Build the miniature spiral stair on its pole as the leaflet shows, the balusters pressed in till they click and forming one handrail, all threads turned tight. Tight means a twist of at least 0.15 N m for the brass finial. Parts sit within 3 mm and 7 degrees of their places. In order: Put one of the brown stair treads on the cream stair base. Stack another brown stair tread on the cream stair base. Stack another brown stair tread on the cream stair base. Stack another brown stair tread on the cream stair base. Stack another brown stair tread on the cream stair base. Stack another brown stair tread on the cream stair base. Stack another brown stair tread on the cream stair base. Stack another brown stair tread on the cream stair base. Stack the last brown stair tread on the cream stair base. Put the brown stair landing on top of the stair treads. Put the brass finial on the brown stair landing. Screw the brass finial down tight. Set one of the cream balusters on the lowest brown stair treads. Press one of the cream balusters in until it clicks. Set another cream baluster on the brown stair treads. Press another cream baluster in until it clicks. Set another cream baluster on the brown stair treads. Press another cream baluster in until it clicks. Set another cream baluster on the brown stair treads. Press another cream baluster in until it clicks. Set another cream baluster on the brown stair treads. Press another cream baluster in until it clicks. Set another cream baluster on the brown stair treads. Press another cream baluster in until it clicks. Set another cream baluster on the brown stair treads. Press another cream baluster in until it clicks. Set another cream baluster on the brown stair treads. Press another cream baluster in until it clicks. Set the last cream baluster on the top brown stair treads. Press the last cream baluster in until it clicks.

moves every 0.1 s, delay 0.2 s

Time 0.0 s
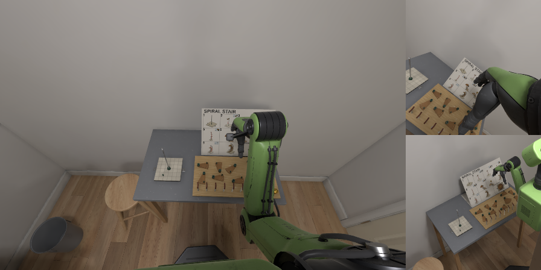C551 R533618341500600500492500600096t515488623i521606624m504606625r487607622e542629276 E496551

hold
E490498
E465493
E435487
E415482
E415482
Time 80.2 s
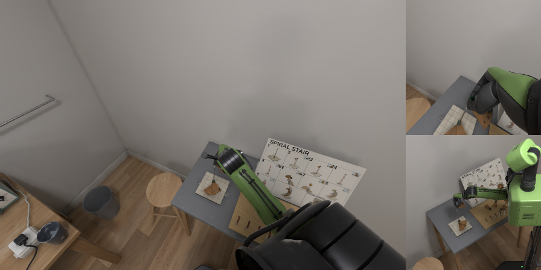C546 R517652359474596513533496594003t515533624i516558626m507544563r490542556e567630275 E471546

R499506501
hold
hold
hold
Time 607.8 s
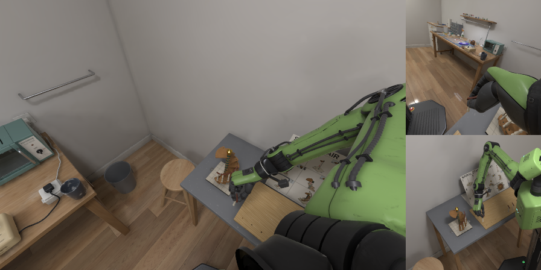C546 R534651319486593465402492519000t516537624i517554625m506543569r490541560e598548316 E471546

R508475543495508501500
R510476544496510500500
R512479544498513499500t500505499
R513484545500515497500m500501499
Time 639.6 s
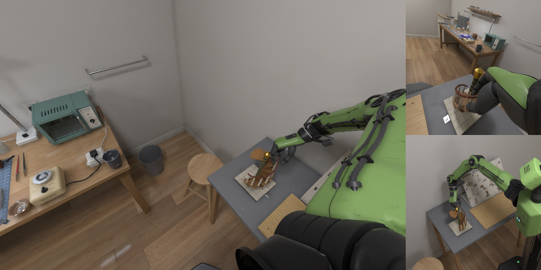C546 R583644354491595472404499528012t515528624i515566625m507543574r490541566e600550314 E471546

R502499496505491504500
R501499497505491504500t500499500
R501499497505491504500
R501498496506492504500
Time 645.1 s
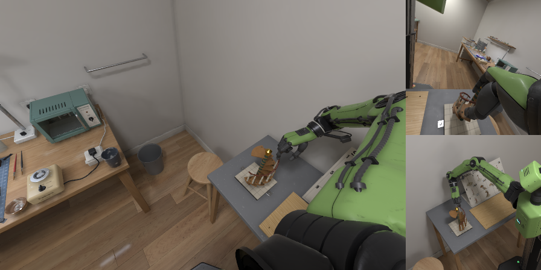C546 R585633351479595479403477495026t515518625i515576625m507543575r490541567e601550313 E471546

hold
hold
B500500496
B500500487
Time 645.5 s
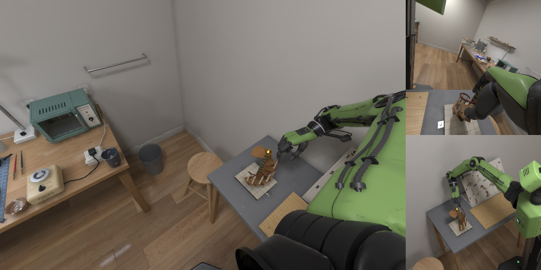C546 R585633351479595479403477495026t515518625i515576625m507543574r490541566e601550313 E471546

B500500477
R502500499 B500500467
B500500459
B500500451
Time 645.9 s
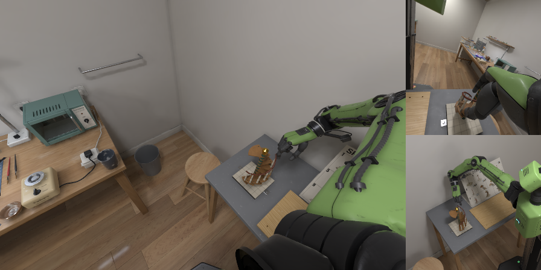C546 R585633351479595479403477495026t515518625i515576625m507543574r490541566e602550311 E471546

B500500443
R500500499 B500500436
R501500499 B500500431
B500500426
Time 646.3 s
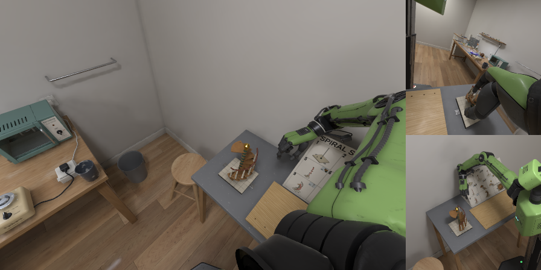C546 R585633351479595479403477495026t515518625i515576625m507543574r490541566e603550310 E471546

B500500422
B500500419
B500500417
B500500416
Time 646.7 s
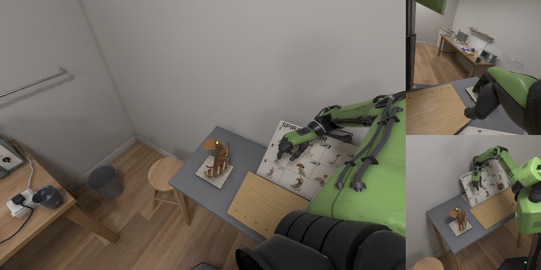C546 R585633350479595479403477495026t515518625i515576625m507543574r490541566e604550310 E471546

B500500416
B500500417
B500500420
B500500424
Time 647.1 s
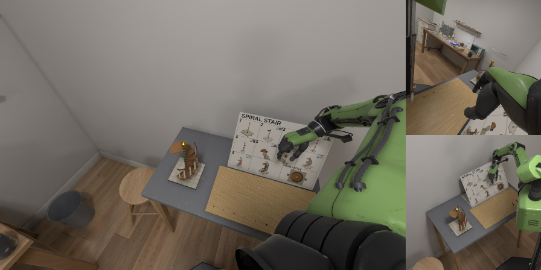C546 R585633350478595479403477495026t515518625i515576625m507543574r490541566e601550313 E471546

B500500428
B500500434
B500500441
B500500447
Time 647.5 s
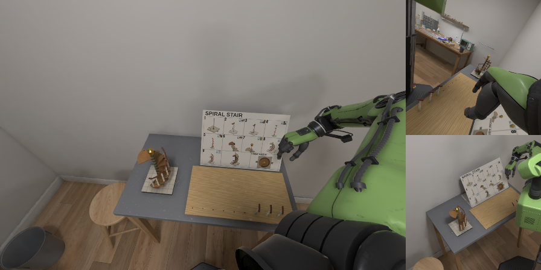C546 R585633351478595479403477495026t515518625i515576625m507543574r490541566e603550311 E471546

B500500455
B500500464
R498500501 B500500473
B500500483
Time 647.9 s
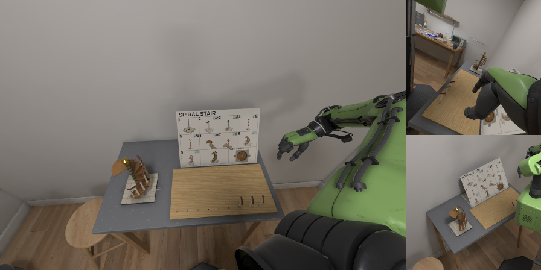C546 R585633351478595479403477495026t515518625i515576625m507543574r490541566e601550313 E471546

R498499501 B500500492
hold
hold
hold
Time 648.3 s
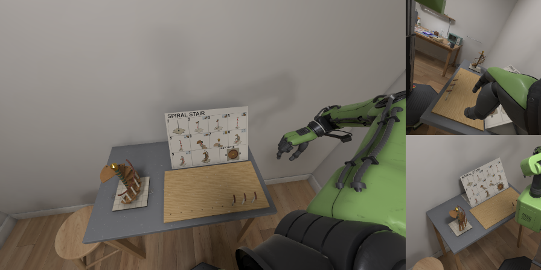C546 R585633351479595479403477495026t515518625i515576625m507543574r490541566e601550313 E471546

R492508499501500499500t500503500i500498500
R482518497503501499500t500511500i500490500
R469528494505501498500t500512500i500489500
R460534490506501497500t500511500i501489500
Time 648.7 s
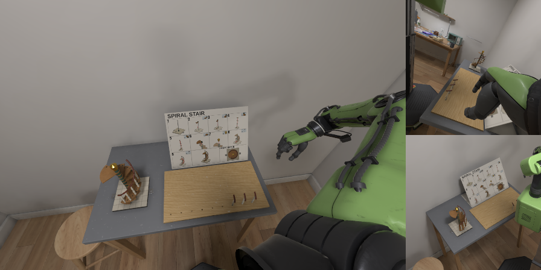C546 R583635351479596480403478495024t515520625i515575625m507543574r490541566e601550313 E471546

R455534485507501497500t500503499i500497499r500500499
R453530482507502497500t501506498i501494498m500500497r500500497
R453525478507502497500t500500499i499500500m500501500r500499500
R454520475507502497500t500504499i500496500m500500499r500500499
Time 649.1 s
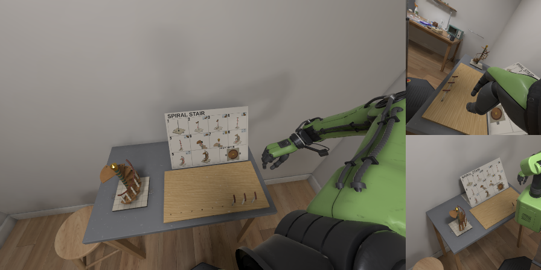C546 R566649346483598488402482494007t515531624i515564625m507543574r490541566e601550312 E471546

R455515472507502497500t500504500i500496500m500500497r500500497
R456509470507502496500i501495499r500500497
R460503470507501497500t500497501i500502501m500500502r500500502
R466498471506501497500t500501500i500498500m500500502r500500502
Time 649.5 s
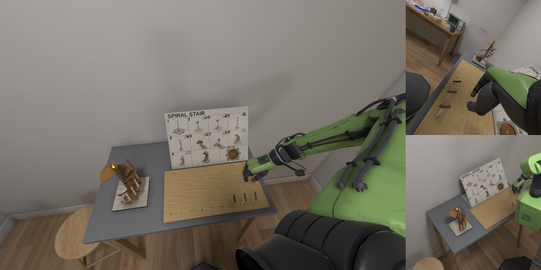C546 R547657335488599498401488496001t515535623i516559624m507543571r490541563e602551312 E471546

R475496477504501498500t500499501i500502501m499500503r500500503
R484496484503500498500t500498501i500501501
R493498493
R498499498i499502500
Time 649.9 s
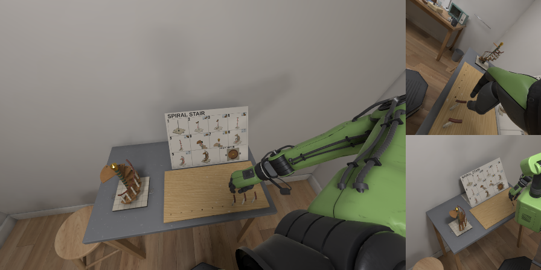C546 R534656324493600507400493496002t515535624i516560625m506543573r490540566e602551312 E471546

hold
hold
Rm500500501
hold
R500502500
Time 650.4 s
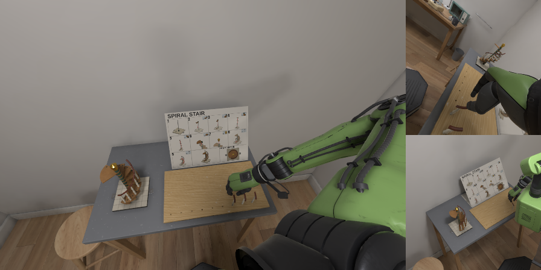C546 R534656323493599507400493496005t515532625i515561625m506543574r490540566e602551312 E471546

R500507500e501507499
R500510500e501511499
R499509500e501510499
hold
R499500500500500500500
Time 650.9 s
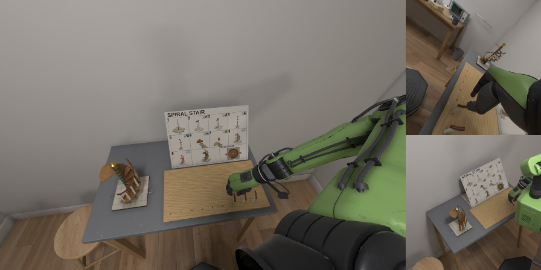C546 R534656323493599507400493496005t515532625i515561625m506543575r490540566e602551312 E471546

hold
hold
hold
R503502499
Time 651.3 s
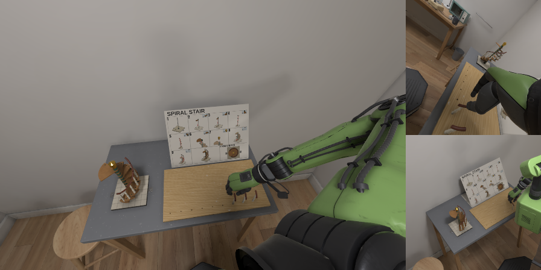C546 R533656323493599507400493496005t515532625i515561625m506543575r490540566e602551312 E471546

R505504498501501500500
R505504498
R504503498
R502502499
hold
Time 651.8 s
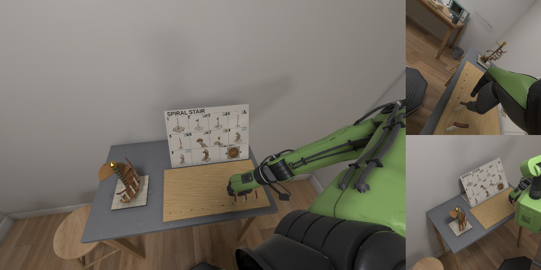C546 R535657323492599508400493497005t515532625i515561625m506543575r490540566e603553310 E471546

hold
hold
R500505500e500505500
R500513500e500513500
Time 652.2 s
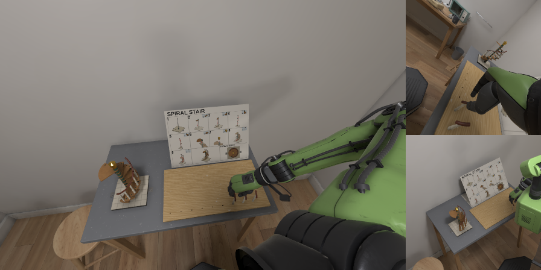C546 R536658323493599508400493497005t515532625i515561625m506543575r490540566e604553310 E471546

R499518500e500519500
R499517500e500517500
R499511500e500511500
hold
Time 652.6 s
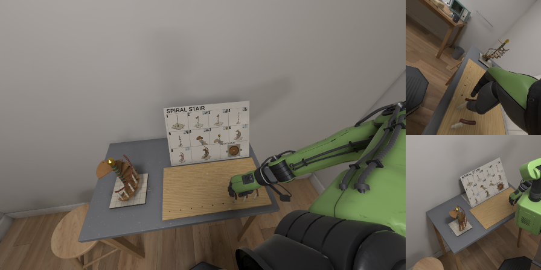C546 R536658322493599508400493497005t515532625i515561625m506543575r490540566e604553310 E471546

hold
hold
hold
Rt500502500
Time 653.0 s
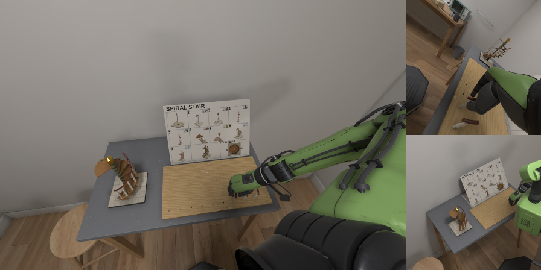C546 R535658323493599508400493497005t515532625i515561625m506543575r490540566e604553310 E471546

Rt500506500i501496501
hold
Rt500506500i501495500
Rt500505500i501493500
hold
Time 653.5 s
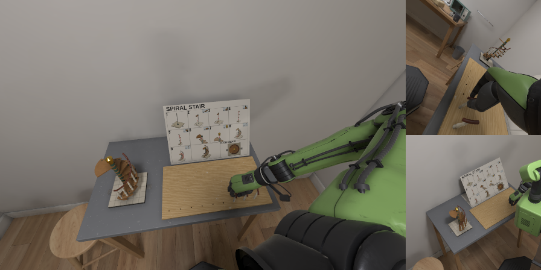C546 R535658322493599508400493497000t515538625i516558626m506543575r490540566e604553310 E471546

Rt500504498i500494498m500500499r500500499
Rt501507497i501492496m500500497r500500497
Rt501509496
Ri501496497m500500497r500500497
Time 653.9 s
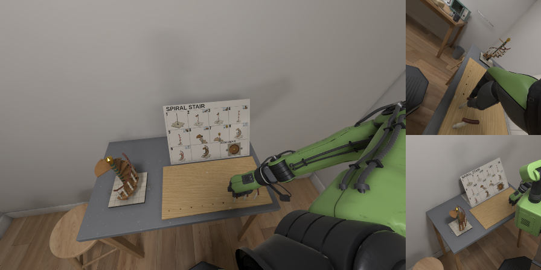C546 R535658322493599508400493497000t515538625i516554626m506543573r490540564e604553310 E471546

Ri501495498m500500497r500500497
Rt501506498m500500497
Ri501493498m500500497r500500497
hold
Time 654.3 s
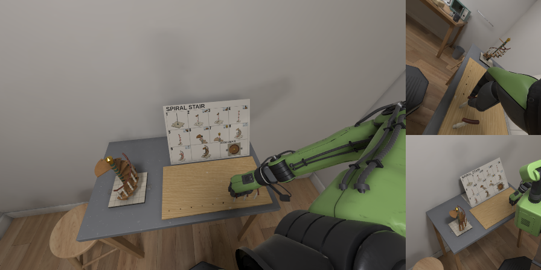C546 R535658322493599508400493497000t515540624i517556626m506544569r490540561e604553310 E471546

R500497500m501500497r500501498e500497500
R500492500e500491500
R500487500e500487500
R500487500m500501498r500501499e500487500
hold
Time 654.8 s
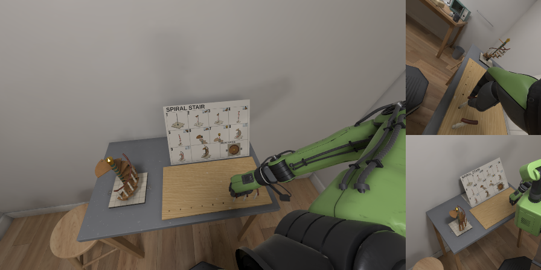C546 R535658322493599508400493497000t515540624i517556626m507544566r490541559e604552310 E471546

hold
hold
hold
hold
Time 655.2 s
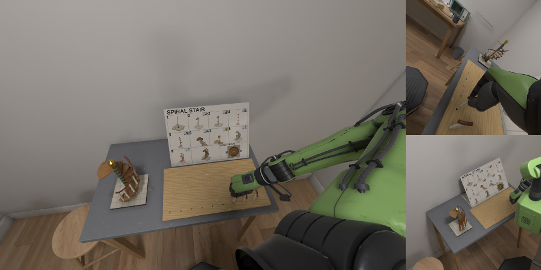C546 R536658323493599508400493497000t515540624i517556626m507545565r490542558e604553310 E471546

R502497510500499501500
R506494523500496501500
R510489536499494502500
R512482544499493502500
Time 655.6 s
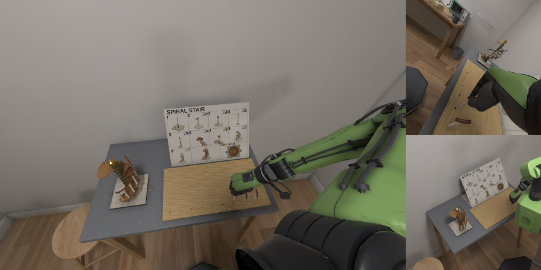C546 R537656329491599507401492493000t515540624i517556626m507545565r490542558e602551312 E471546

R513476547499492502500
R514471545500492502500
R513467541499492502500
R512464539499493501500
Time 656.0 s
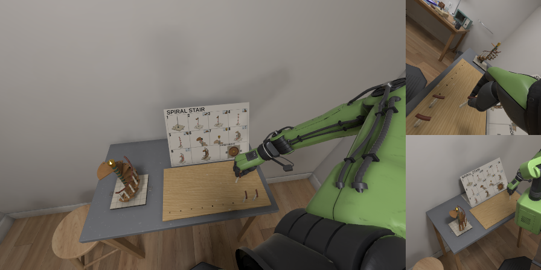C546 R542647346487599505402488483000t515540624i517556626m507545565r490542558e596544317 E471546

R511461536499493500500
R511459533499493500500
R510456530499493499500
R509454526499494499500
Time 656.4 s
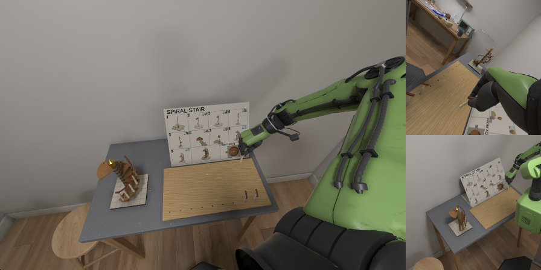C546 R547631361486599502405487473000t515540624i517556626m507545565r490542558e590536321 E471546

R508455522499494499500
R507459517499495499500
R505469512500496499500
R502484505
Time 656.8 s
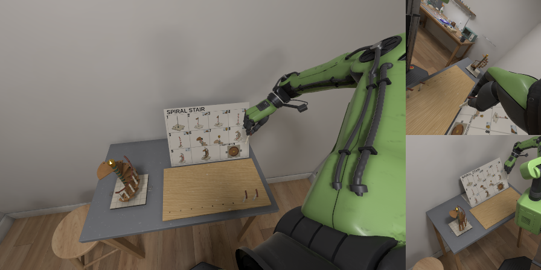C546 R550612371487599500407488465000t515540624i517556626m507545565r490542558e584529323 E471546

hold
hold
hold
R499500500 B500500502
B500500509
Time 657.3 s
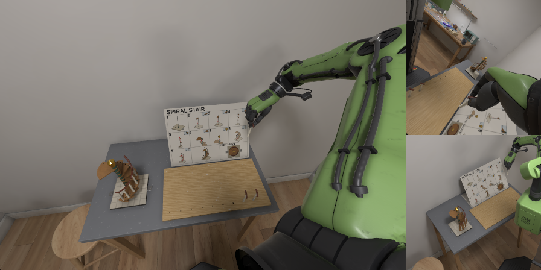C546 R551608373487599499408488463000t515540624i517556626m507545565r490542558e583528324 E471546

B500500519
B500500531
R498500500 B500500541
B500500550
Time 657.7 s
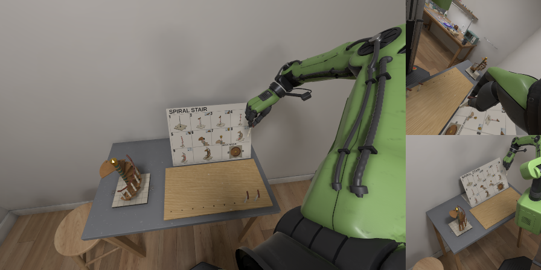C546 R551608373487599500408488463000t515540624i517556626m507545565r490542558e581528325 E471546

Rt502505499 B500500558
B500500566
B500500572
R498500500 B500500576
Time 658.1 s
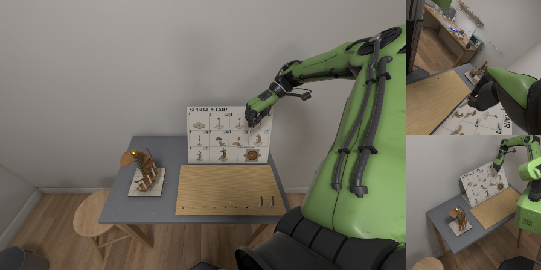C546 R550608373487599500408488463000t516539624i517555626m507545565r490542558e580528326 E471546

B500500579
B500500582
B500500583
B500500582
